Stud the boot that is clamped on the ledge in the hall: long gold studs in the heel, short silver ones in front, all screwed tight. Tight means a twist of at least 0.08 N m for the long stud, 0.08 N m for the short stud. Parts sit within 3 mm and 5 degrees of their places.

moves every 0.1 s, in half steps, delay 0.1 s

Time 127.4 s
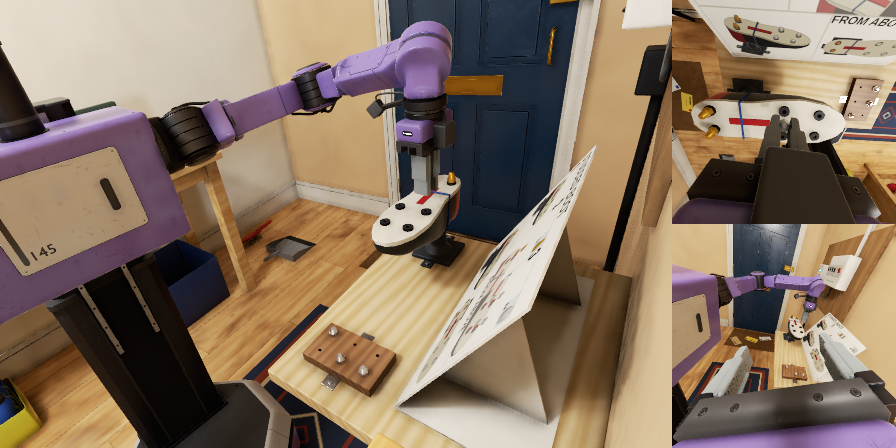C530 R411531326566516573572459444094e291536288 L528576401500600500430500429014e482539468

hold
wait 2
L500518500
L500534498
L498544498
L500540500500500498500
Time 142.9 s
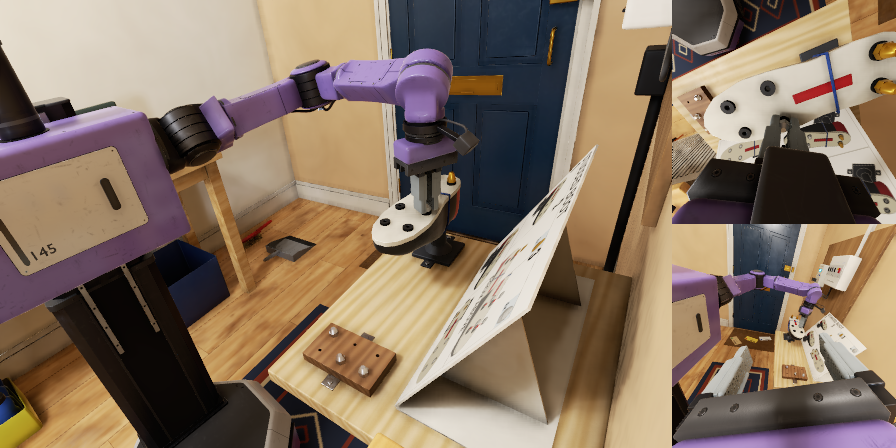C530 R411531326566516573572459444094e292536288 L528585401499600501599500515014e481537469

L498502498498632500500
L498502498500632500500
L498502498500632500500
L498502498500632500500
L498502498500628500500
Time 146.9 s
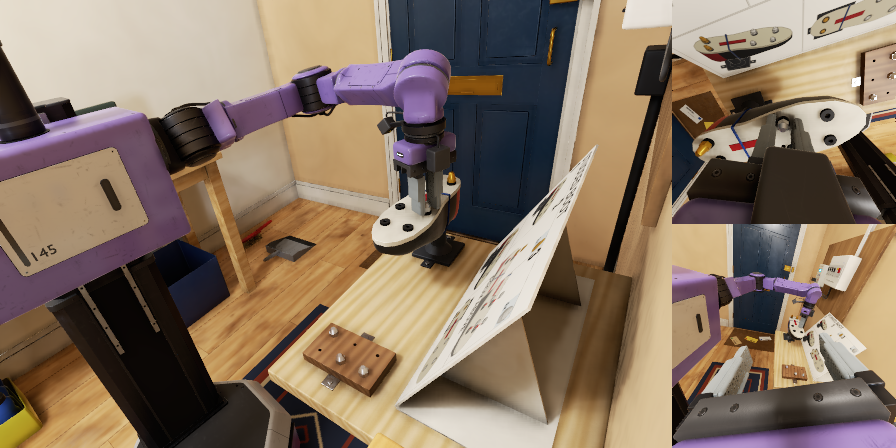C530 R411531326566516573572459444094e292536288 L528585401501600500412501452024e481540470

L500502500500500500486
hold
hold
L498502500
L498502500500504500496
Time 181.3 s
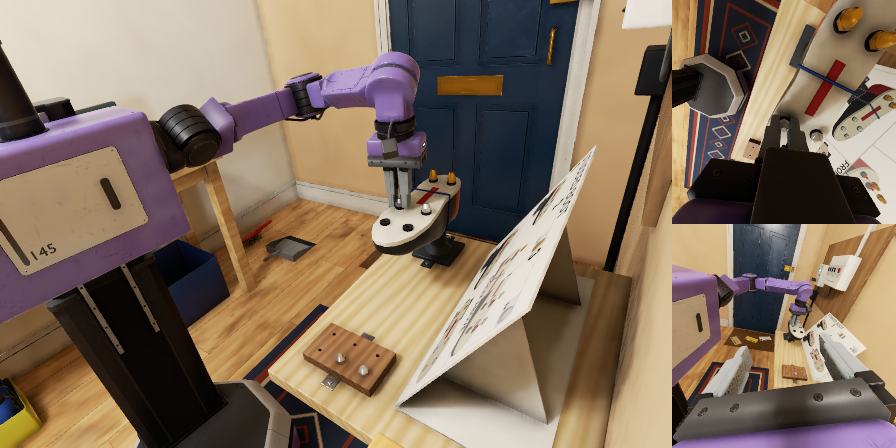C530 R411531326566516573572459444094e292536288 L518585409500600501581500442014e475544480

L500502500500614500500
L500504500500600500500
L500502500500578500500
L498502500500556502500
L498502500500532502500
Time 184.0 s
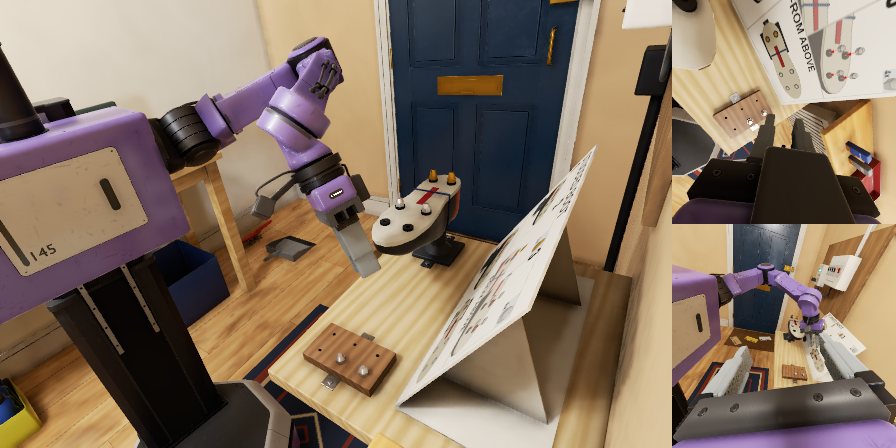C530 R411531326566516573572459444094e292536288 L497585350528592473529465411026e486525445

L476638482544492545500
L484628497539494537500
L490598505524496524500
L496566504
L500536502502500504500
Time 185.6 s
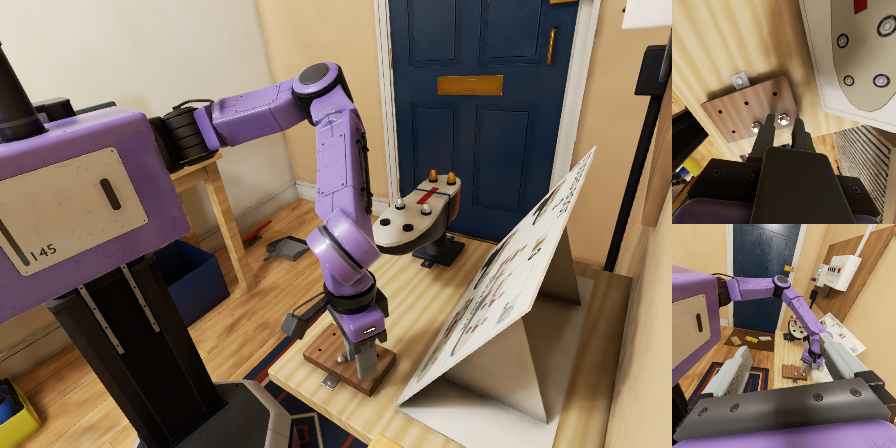C530 R411531326566516573572459444094e292536288 L492621346500600501540501408026e488536424

L502520500
hold
L500506500
hold
L500502500500500498483
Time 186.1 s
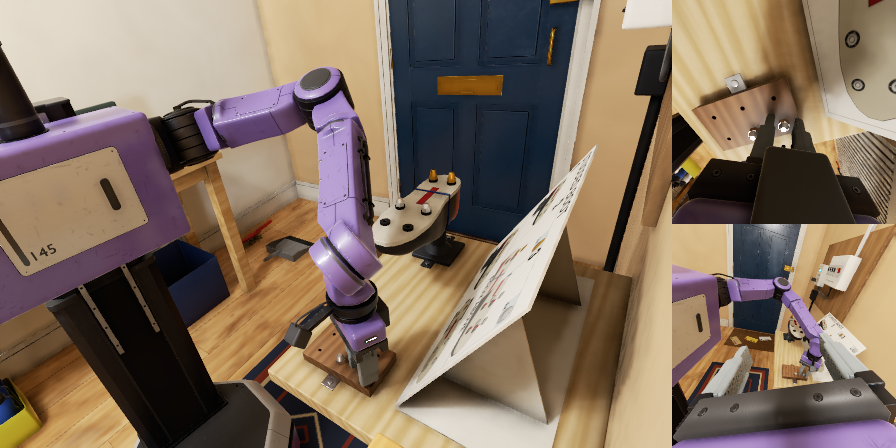C530 R411531326566516573572459444094e292536288 L492623347500600500540500408026e489537424

hold
hold
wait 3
L500478500
L500452500498496500500
L502424498490466495500
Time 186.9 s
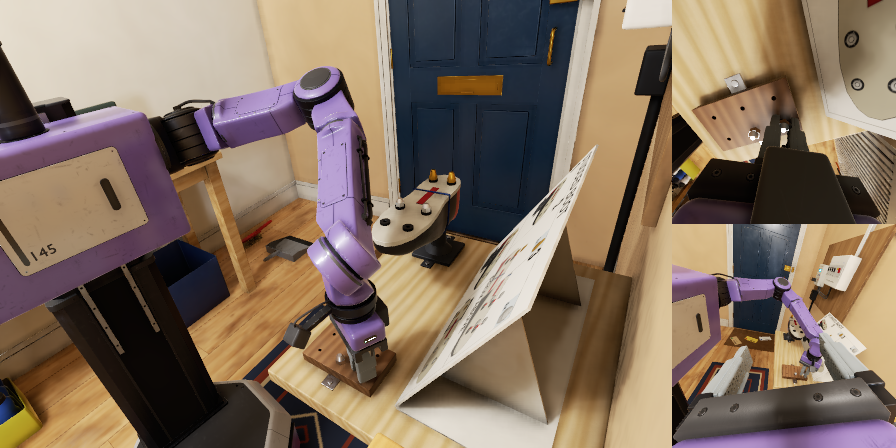C530 R411531326566516573572459444094e292536288 L493621346501600500540500408014e488535425

L502412498481432492500e500470550
L504412496473404488500e501478560
L506420496465392491500
L510430497459386493500
L510434499456386500500
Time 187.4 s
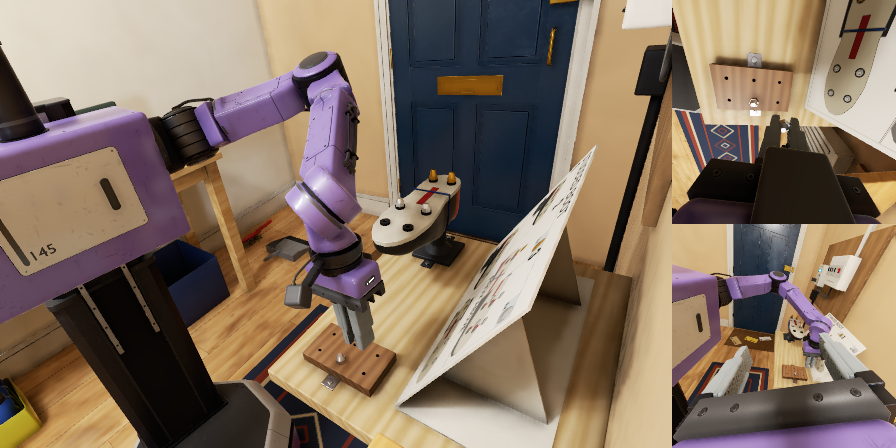C530 R411531326566515573572459444094e292536288 L493602346512598485584482449014e488530437

L512438503454386504500
L513442509453388510500
L515446513451388514500
L518450519450388520500
L520454522452388526500
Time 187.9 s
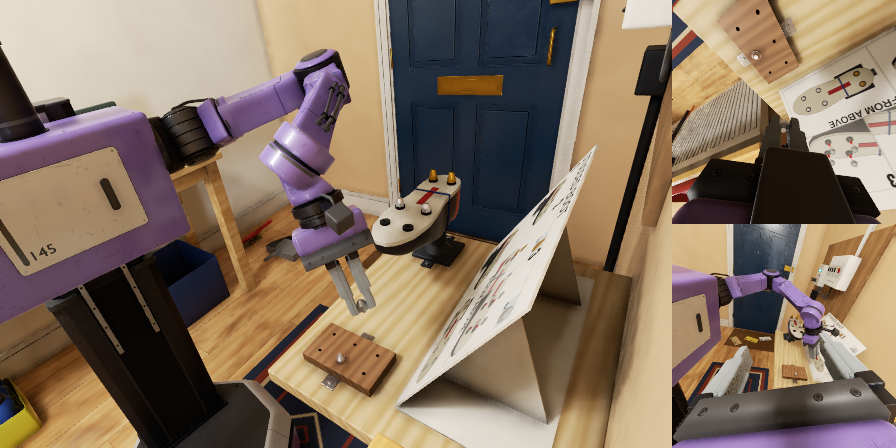C530 R411531326566515573572459444094e292536288 L496588347529590468590485540014e487532449

L522458528454390532500
L523464534459390536500
L525468538461390537500
L526474542463390539500
L528480544465390539500
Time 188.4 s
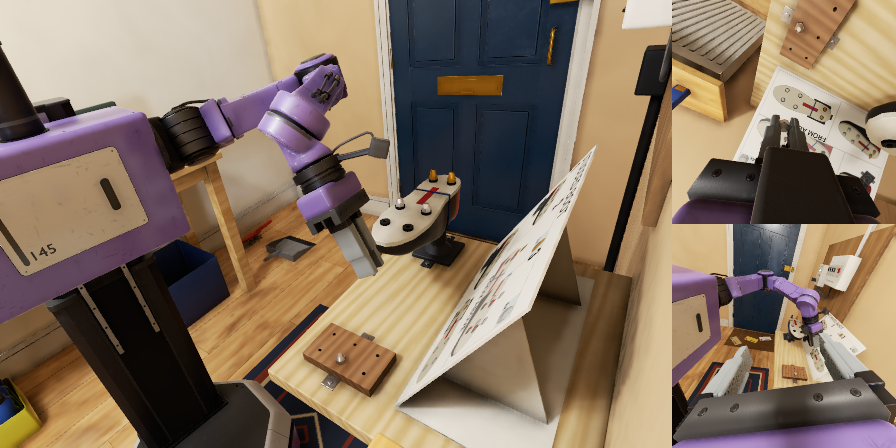C530 R411531326566515573572459444094e292536288 L502578355536587467525526593014e485534458

L528486548469388543500
L528490550474388544500
L526496552480388546500
L525498554486388545500e499506508
L527502556490386545500e500506502
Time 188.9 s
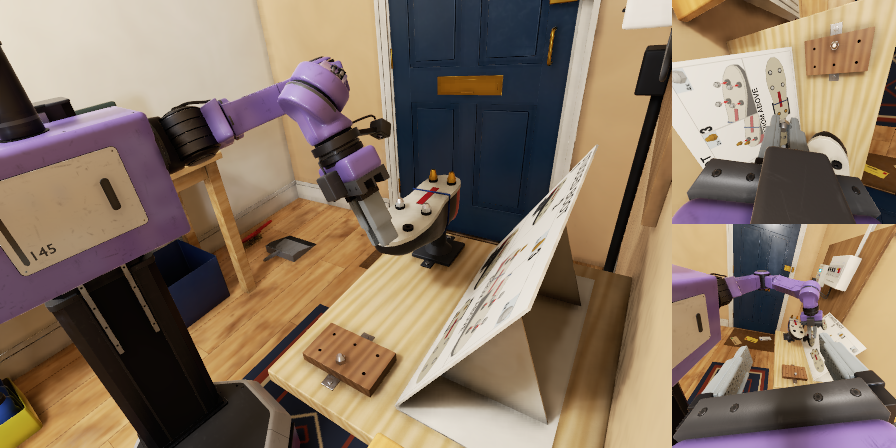C530 R411531326566516573572459444094e291536288 L508575366531592477436538567014e484536462

L527504558494386545500e500504502
L527506560497384542500e500500500
L527506562503386540500
L529506562507392536500
L529504560508404529500
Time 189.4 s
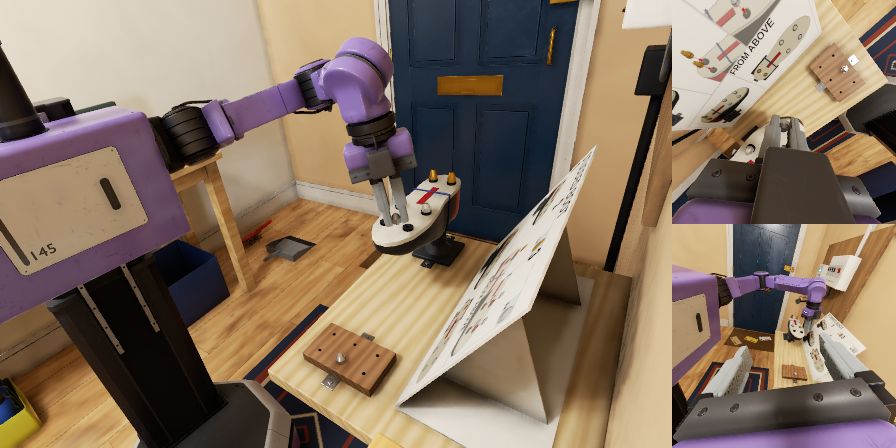C530 R411531326566516573572459444094e291536288 L514576380511599494402510485014e484537463

L524504550508428521500
L519504539505452512500
L512504523502476506500
L505502510
hold
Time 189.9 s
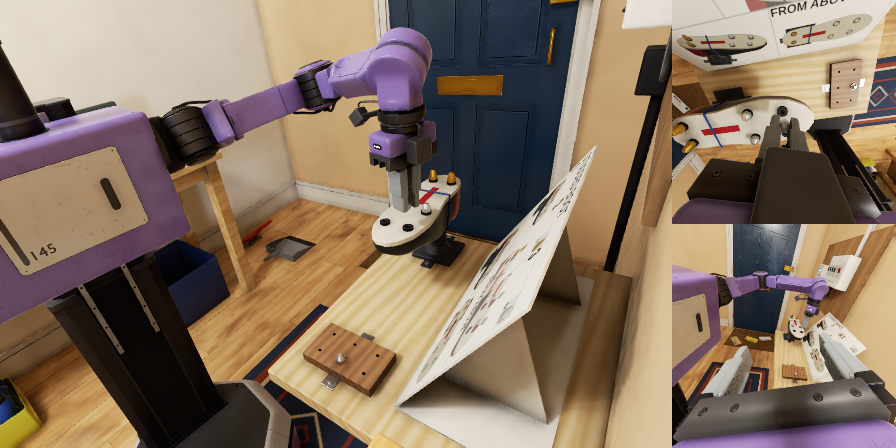C530 R411531326566516573572459444094e291536288 L518576389499600500417499444014e484537464

hold
hold
hold
hold
L500518500
L500534500500500498500
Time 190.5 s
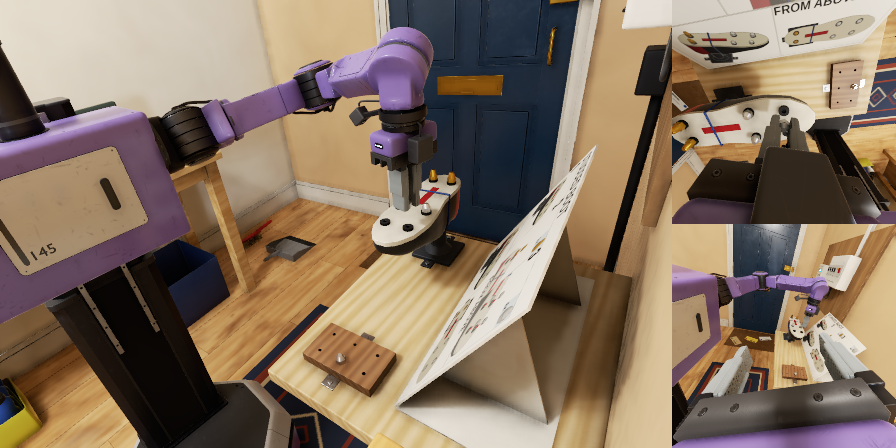C530 R411531326566516573572459444094e291536288 L518577389499600500417500444014e484537464

L500542500
L500540500
L500530498
L500520498
L500510500
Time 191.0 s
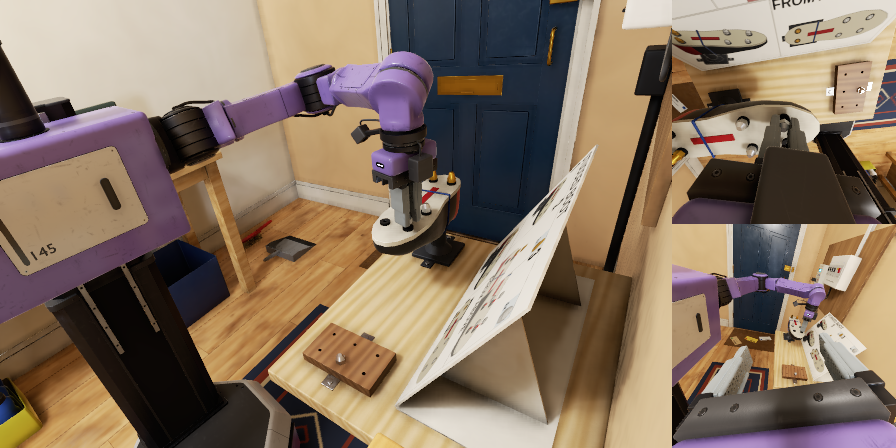C530 R411531326566516573572459444094e291536288 L518584389500600500417500444014e484539465

L500506500500504500500
L498504500500526500500
L500504500500556500500
L500504500500588500500
L500504500500612500500
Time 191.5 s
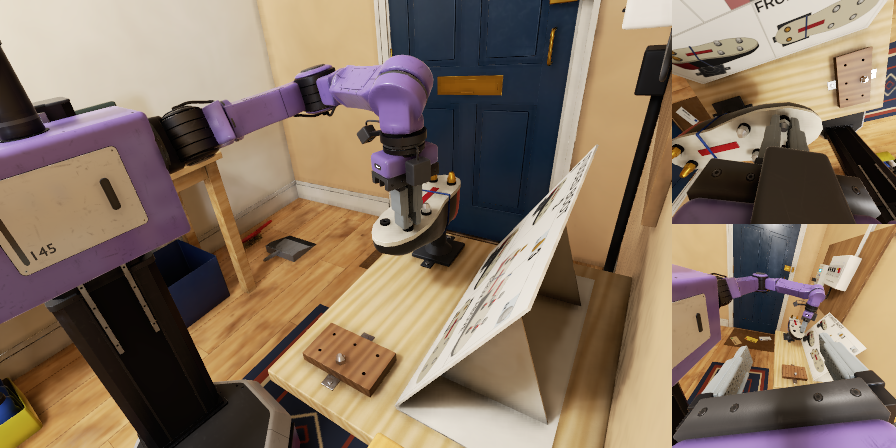C530 R411531326566516573572459444094e291536288 L518584389500600500404500471014e483539465

L500504500500626500500
L500504500500630500500
L500504500500632500500
L500504500500632498500
L500504500500632500500e500500500
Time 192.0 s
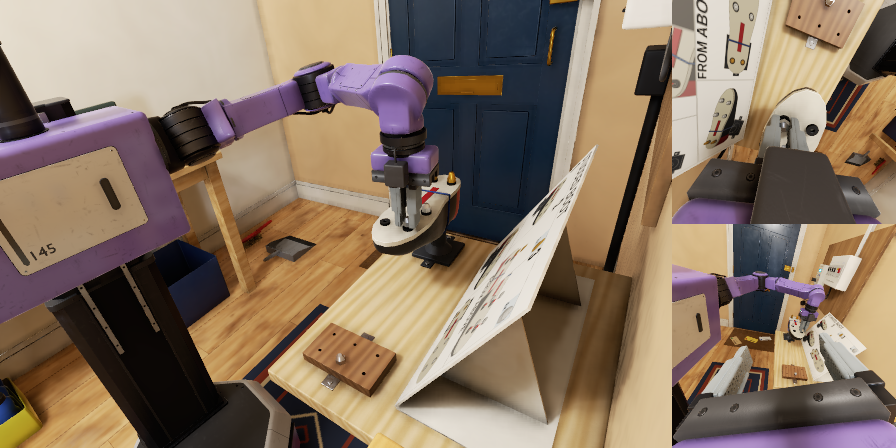C530 R411531326566515573572459444094e291536288 L518585389500600500425500566014e483538465

L500504500500630500500
L500504500500630500500
L500504498500630500500
L500504498500632500500
L500504498498632500500
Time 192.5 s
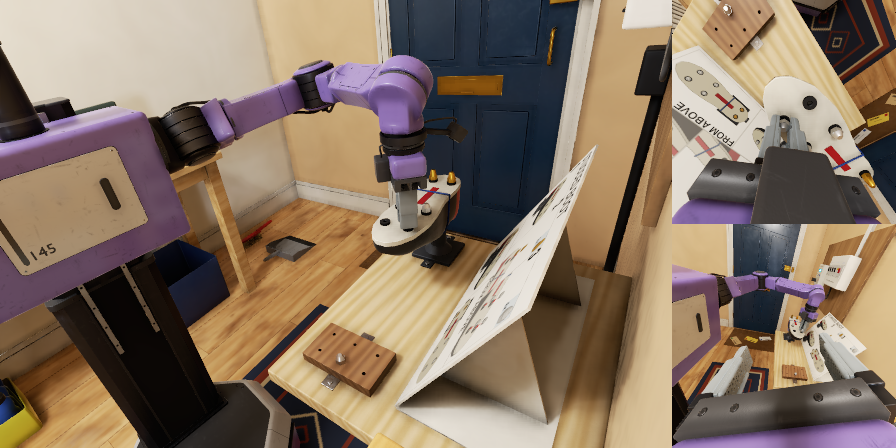C530 R411531326566516573572459444094e292536288 L518585389500600500518500598014e483537465

L500504498498632500500
L500504498500632500500
L500504498500632500500
L500504498500630500500
L500504498500630500500
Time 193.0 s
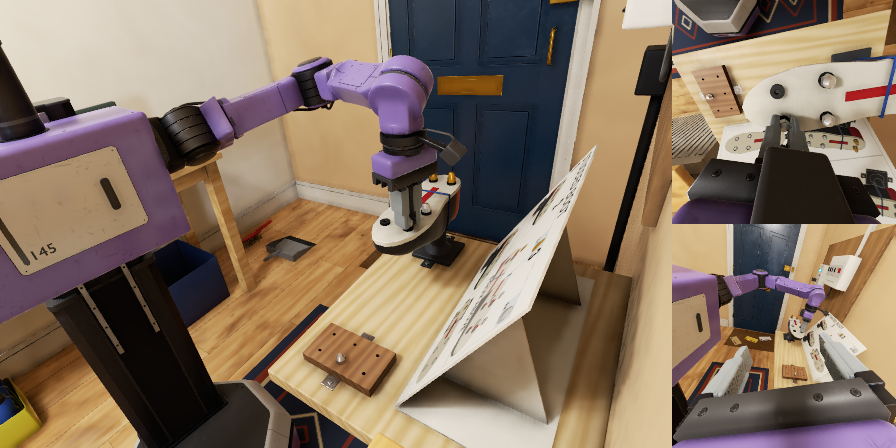C530 R411531326566516573572459444094e292536288 L518585389500600500594500535014e483535465

L500504498500630500500
L500504498500632500500e500500500
L500504498500632502500
L500504498500632502500
L500504498500632500500
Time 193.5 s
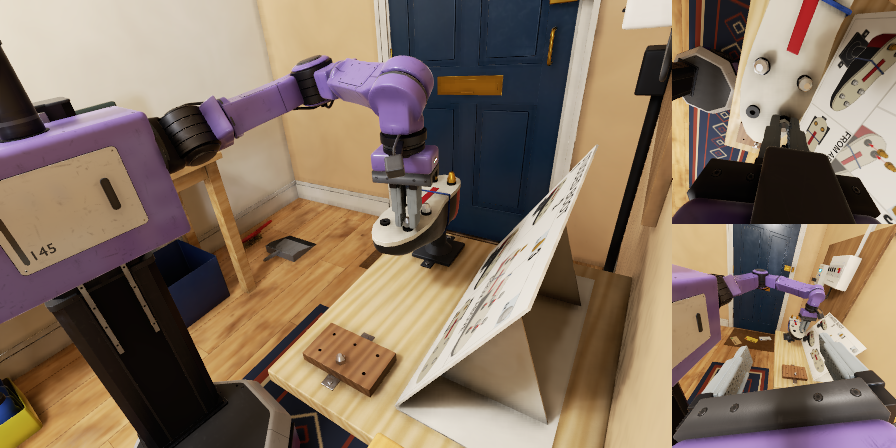C530 R411531326566516573572459444094e291536288 L518585389500600501578501437014e483534465

L500504498500632500500
L500504498500628500500
L500504498500618500500
L500504498500600500500
L500504498500564500500
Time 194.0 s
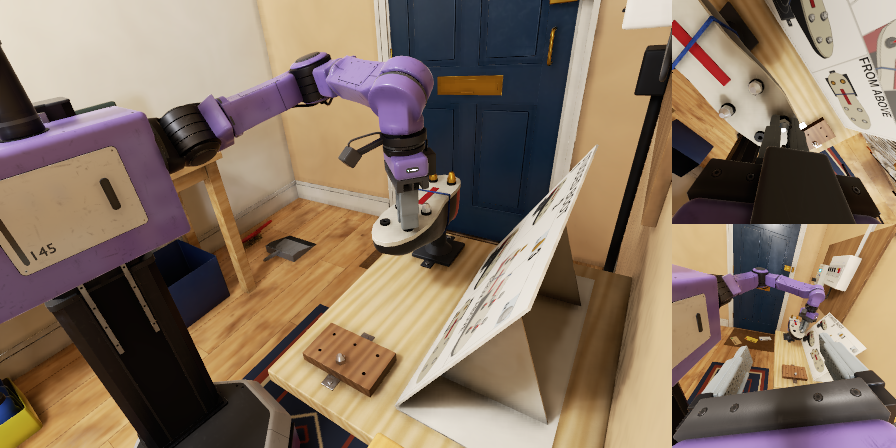C530 R411531326566516573572459444094e291536288 L518585389500600500493500400014e482533465

L500504498500530500500
hold
hold
hold
L500504500500500500510
hold
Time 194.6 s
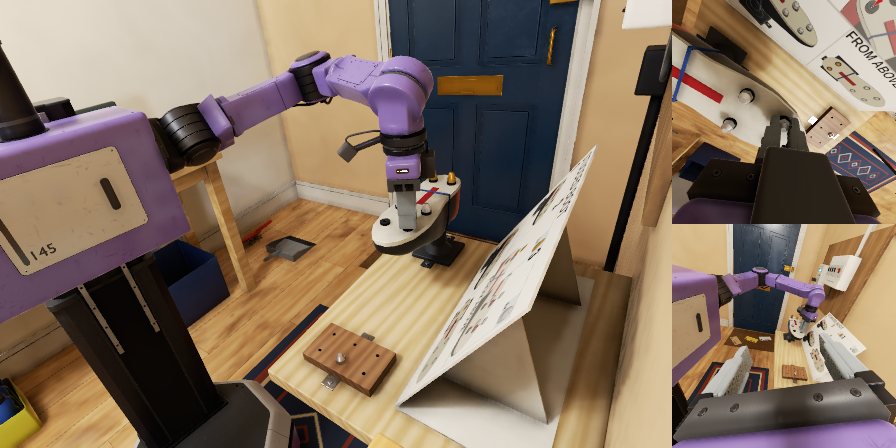C530 R411531326566516573572459444094e291536288 L518585389500600500480500402014e482533465

hold
hold
L498502500500484500500
L498502500500460500500
L500502500500426500500
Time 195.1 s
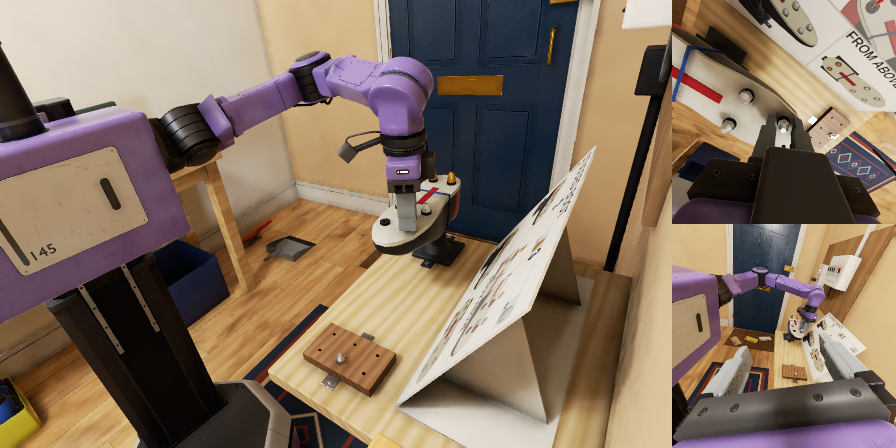C530 R411531326566516573572459444094e291536288 L518585389500600500485500401024e482533465

L500500500500398500500
L500500500500378500500
L500500498500372500500e502510500
L500502500500368500500
L500502500498368500500
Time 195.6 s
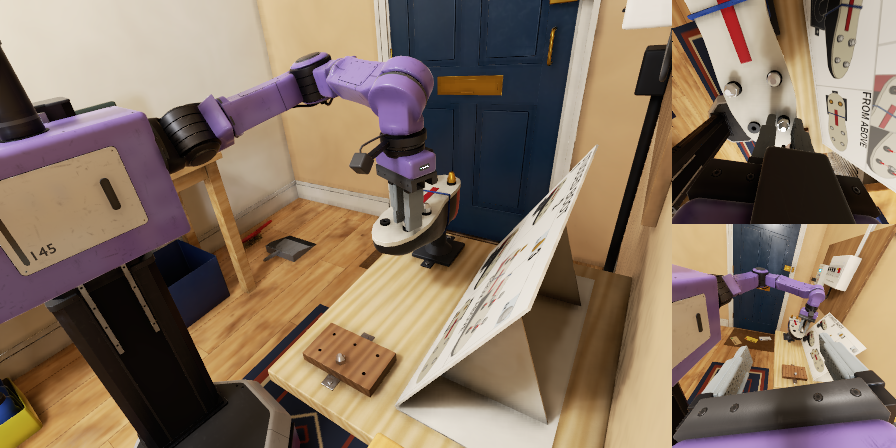C530 R411531326566516573572459444094e291536288 L518585389500600501564501423024e483534465

L500502500498368500500
L500502500500370500500
L500502500500368500500
L500502500500368500500
L500502500500368500500
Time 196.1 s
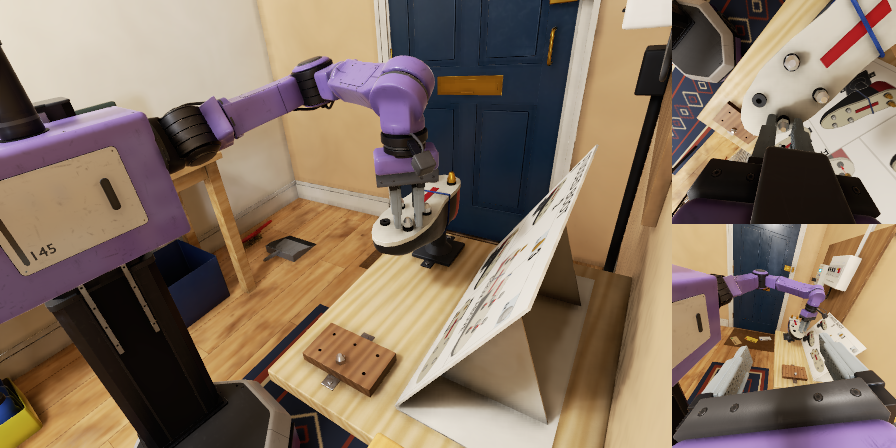C530 R411531326566516573572459444094e292536288 L518585389500600500599500517024e483536465

L500502500500368500500
L500502500500368500500
L500502500500368500500
L498502500500370500500
L498502500500370500500
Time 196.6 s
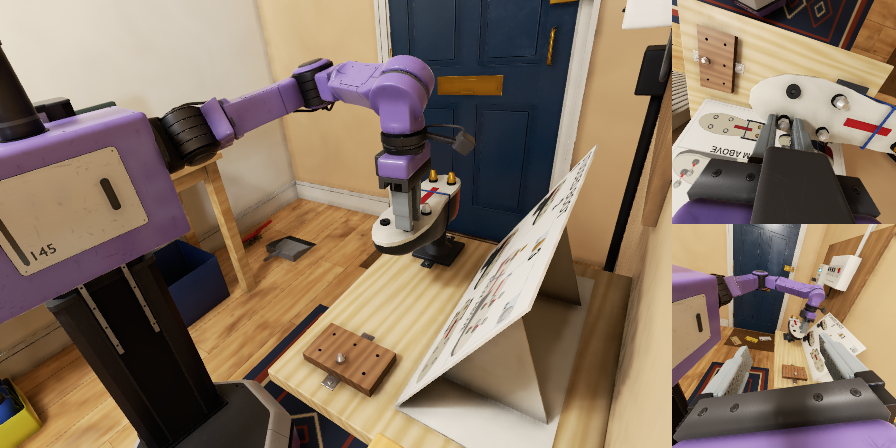C530 R411531326566516573572459444094e292536288 L518585389500600499535501594024e483537465

L500502498500368500500
L500502500500368500500
L500504500500380500500e504510496
L500502500500404500500
L500502500500434500500
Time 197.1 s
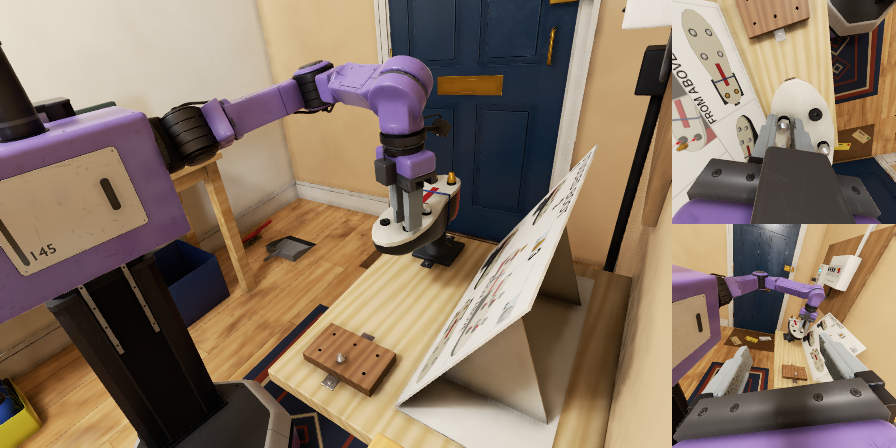C530 R411531326566516573572459444094e291536288 L518585389500600499441501581024e483538465

L500502500500466500500
hold
hold
L500502500500500500486
hold
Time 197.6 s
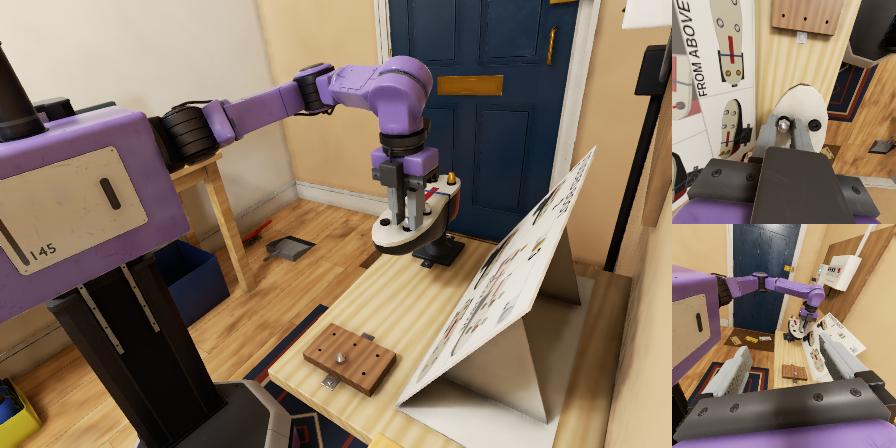C530 R411531326566516573572459444094e291536288 L518585389500600500425501566024e483539465

hold
hold
L502502500500516500500
L502502500500540500500
L502502500500572500500
